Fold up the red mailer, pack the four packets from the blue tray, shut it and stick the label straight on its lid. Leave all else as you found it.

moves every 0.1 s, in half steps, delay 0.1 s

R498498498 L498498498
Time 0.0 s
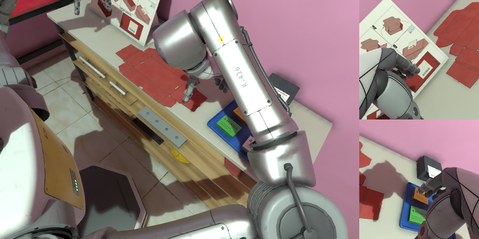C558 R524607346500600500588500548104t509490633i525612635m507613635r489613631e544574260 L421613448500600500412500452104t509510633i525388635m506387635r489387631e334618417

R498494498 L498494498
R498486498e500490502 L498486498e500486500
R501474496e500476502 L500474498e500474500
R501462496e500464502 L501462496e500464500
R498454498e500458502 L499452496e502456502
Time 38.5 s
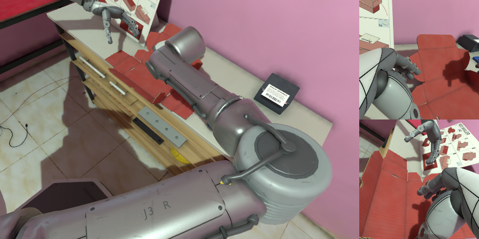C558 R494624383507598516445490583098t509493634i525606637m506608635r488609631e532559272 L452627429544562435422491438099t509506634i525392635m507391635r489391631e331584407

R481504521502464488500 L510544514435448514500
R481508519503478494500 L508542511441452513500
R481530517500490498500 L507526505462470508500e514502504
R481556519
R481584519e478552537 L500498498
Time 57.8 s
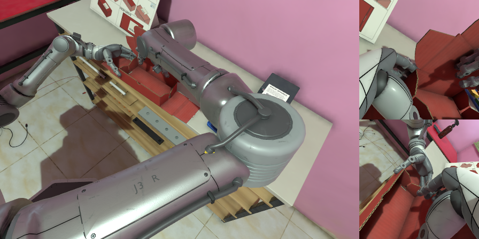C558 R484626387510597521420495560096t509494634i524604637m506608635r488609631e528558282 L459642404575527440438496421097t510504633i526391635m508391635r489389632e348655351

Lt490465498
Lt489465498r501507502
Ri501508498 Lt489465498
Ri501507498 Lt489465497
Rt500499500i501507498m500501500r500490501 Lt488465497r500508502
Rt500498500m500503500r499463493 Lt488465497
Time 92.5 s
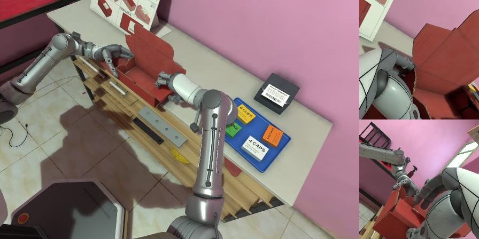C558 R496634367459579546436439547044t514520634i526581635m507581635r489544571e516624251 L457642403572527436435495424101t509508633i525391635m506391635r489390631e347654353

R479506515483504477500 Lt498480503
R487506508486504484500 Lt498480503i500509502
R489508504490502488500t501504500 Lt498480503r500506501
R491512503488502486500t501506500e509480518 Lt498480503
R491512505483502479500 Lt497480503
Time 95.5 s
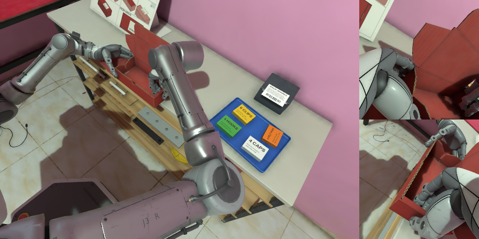C558 R493644370509599492424512564007t517540632i525563634m507563634r489546560e523601274 L457642403572527436435495424103t509510633i525390635m506391635r489390632e347654353

R508504489526500530500t496519492m499489495 Lt496480503
R505502493519500523500t496518492i498488495 Lt496480503
R503502496t495517493i498487495m499488494 Lt496480503
R498504498498500498500t495517494 Lt496480503
R496504499491500491500t494516494 Lt496480503
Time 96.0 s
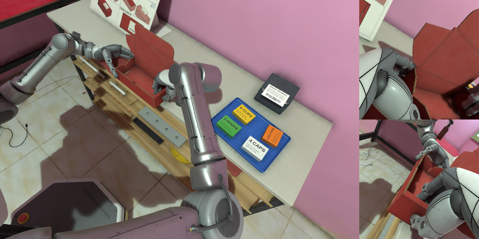C558 R494644369488599510425484564005t518542631i525564635m507564634r489546560e523609264 L457642403572528436434495425103t509510633i525390635m506391635r489390632e347654353

R496506501488500486500t494516494 Lt496480503
R496510501488500486500t494516494 Lt496480503
R498512500490500488500t494517493 Lt496480503
R498514500491500491500t493517493 Lt496480503
R498516498493500491500t493518493i499489496 Lt496480503
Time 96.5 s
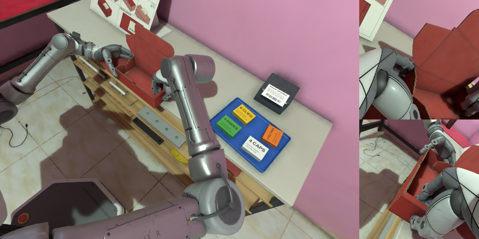C558 R494644369499600501424498565005t517541631i525563634m507563633r489546560e523606269 L457642403572527436434495425103t509510633i525390635m506391635r489390632e347654353

R498518498495500493500t493518493m499490496 Lt496480503
R500518498495500495500t493519492i499491496m499491496 Lt496480503
Rt502522491 Lt495480503
Rt502522491 Lt495480503i499508502
Rt502522491i498492497m499492497 Lt495480503
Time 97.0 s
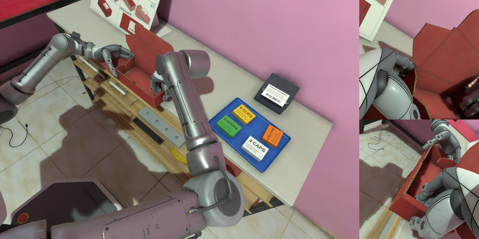C558 R494644369504600497424505565005t517540632i526561633m507561632r489546560e523604271 L457642403572527436435495425103t509510633i525390635m506391635r489390632e347654353

Rt502522491 Lt495480503
Rt502522491 Lt495480503i500508502
Rt502522491 Lt495480503
Rt502520492 Lt496483503i500507502m500503501r500504501
R501518496500500502500t501515495i499495499m499495499 Lt498493501i500503500m500501500r500502500
R499520494501500504500t500512496i499497499m500497499 Lt500501500i499500500m500499500r500499500
R499522494503502505500t500510497i499498500m500498500 Li500499500
R499518494503502505500t500508498 Lm500499500r500499500
R499518494t500507498i500499500m500499500 Lt500499500i500499500m500499500r500499500
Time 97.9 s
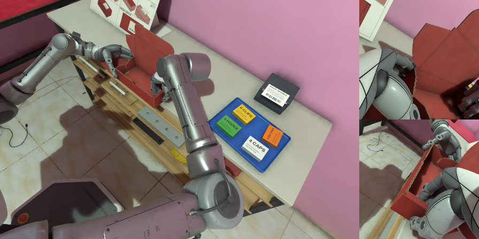C558 R494646369502600499424502565005t517540632i525561633m507561632r489547559e523605270 L457642403572527436435495424104t508513632i525388634m506390635r489389632e347654353

R499520494502500502500t500506498 Lt500501500i500499500m500497500r500498499
R499524494t500506498 L500500498
R499526494t500506498
R499526492t500506498i500501500m500501500r500500501 Lt500498501r500499500
R499530492t500506498 Lt500496501i499504501
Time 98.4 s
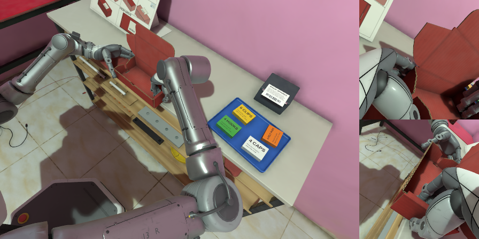C558 R493647369502600501424501565007t517538633i525561633m507561633r489547559e522606269 L457642403572527436435496424104t508516631i526383633m506387635r489387631e347654353

R499532492t500506498
R502532490t500507498 Lt501495502i499504502r500501501
R502532490497502506500t500507498 Lt500503499m500501500r500500501
R500532490t500507498i500499500m500499500 Lt498512494i499504501m500502500r500503500
R500532490t500507498 Lt498508496i499507502m500503500r500505500
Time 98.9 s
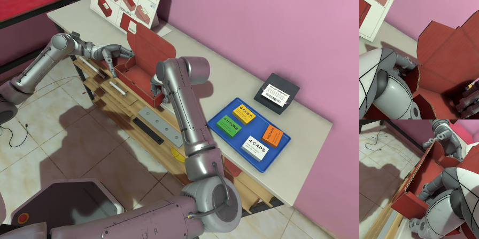C558 R493648370502600501424501564009t516537632i525562634m507562633r489547557e522607269 L457642403572527436435496424104t508514632i525384634m506387635r489387631e347654353

Rt500507498 Li500502501m500499500r500499500
Rt500507498 Lt502487506i499504502m500499500r500498500
Rt500507498
Rt500507498 Li499504501
Rt500507498 Li499504501
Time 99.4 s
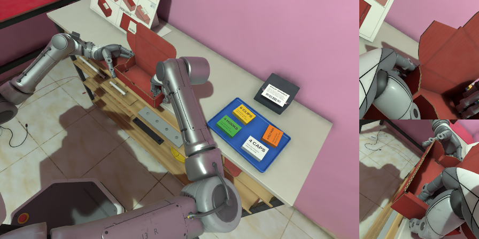C558 R493648370503600501424501564008t516537633i525561634m507561633r489546557e522607269 L457642403572527436435496424104t508515631i525386634m506388635r489387631e347654353

Rt500507498 Lt501495502
Rt500507498 Lt501494502
Rt500507498 Li499504501
Rt500507498 Lt501492502
Rt500507498 Lt501492502i499504501
Rt500507498 Li499504501
Rt500507498 Lt501492503i499505502
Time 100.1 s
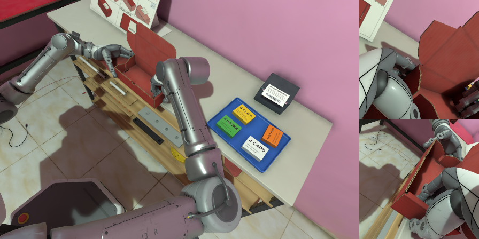C558 R493648369503600501424501565008t516537633i525561634m507561633r489546557e522607269 L457642403572527436434496425104t509512632i525388634m506388635r489386631e347654353

Rt500507498 Li499506502
Rt500507498 Li499508502
Rt500507498 Li499510503
R502528490t500507499i500501501m500501501 Lt501491503i499511503
R502520488t499501500i501506501m500506502r500499504 Li499513503
R502508488t498490501i501515501m500516502r500498508 Lt501490503i499512503
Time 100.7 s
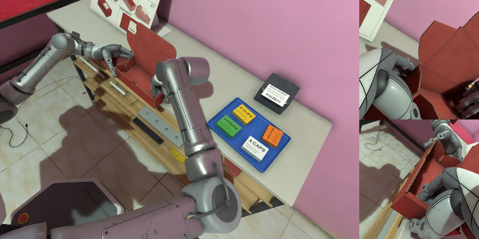C558 R493648369503600501424501564008t516536633i525561634m507561633r489546557e522607269 L457642403572527436434496425104t508513632i525387635m506388635r489386631e347654353

R504496488497504506500t497483501i501518501m500519502r500497512 Lt502488504i499512503
R503484490t497483501i500516501m500516501r500497512 Lt502487504i498512503
R503474492t498490500r500499510
R501468496r500500508 Lt502486504i498511502
R498460500r500500502 Lt502485504i499511502
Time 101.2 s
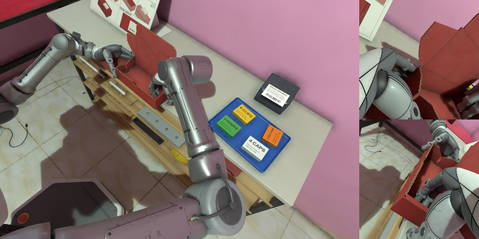C558 R494644368501600500425501566046t513520634i526582635m507582636r489543570e524606268 L458642403572527436435495425104t508514632i524390636m506388635r489386631e347654353

R498458500 Lt502484504
R500456500r500500498 Lt502484504i499513503
R500460500 Li499514503
R500474500
Lt502485504i499514503
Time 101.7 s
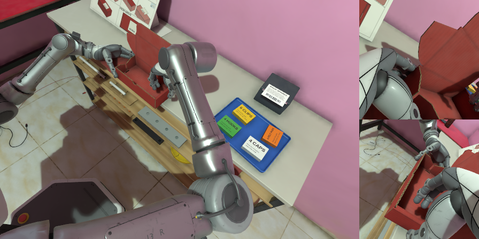C558 R494634368500600500425500566048t513519634i525583636m507583635r489543572e525600269 L457642403572527436435495424104t509511633i524390635m506388635r489386631e347654353

Li499514503
Lt502484504
Lt502483504
R498498500 Lt502482504
R497488506500498500500 Li500514503
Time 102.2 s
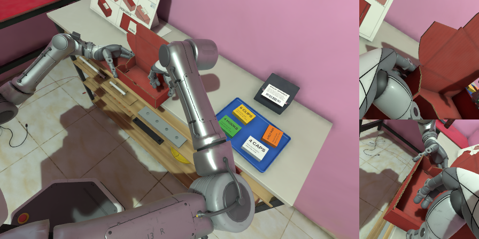C558 R494633368500600500425500566048t513519634i525583636m507583635r489543572e526600269 L457642403572527436435495424104t509512633i524390635m506388635r489386631e347654353

R492482515504496499500
R475486533515496492500 Lt502483504
R462492547526498488500 Lt503482504
R459498544528500486500 Li498514503
R465510533524500489500
